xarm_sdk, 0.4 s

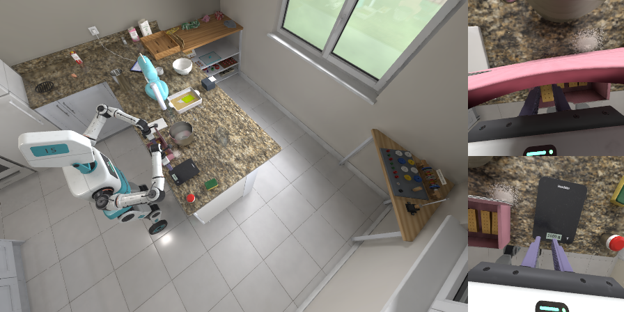R 461 -162 127, 1 -7 -100, 0 -100 7, 30. L 469 140 87, 0 0 -100, 1 -100 0, 29. Base. Camera 483 -923 1378, 30 37 -88, 79 -62 1
right.set_servo_cartesian([460.6, -162.1, 127.5, 176.1, -0.4, 0.0])
right.set_gripper_position(199)
left.set_servo_cartesian([469.1, 140.2, 87.3, 179.9, 0.2, 0.6])
left.set_gripper_position(196)
base.move(0.0, 0.0, 0.0)

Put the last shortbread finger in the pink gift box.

right.set_servo_cartesian([461.1, -161.9, 127.2, 176.1, -0.3, 0.0])
left.set_servo_cartesian([469.3, 140.1, 19.3, 179.8, 0.2, 0.6])
left.set_gripper_position(177)
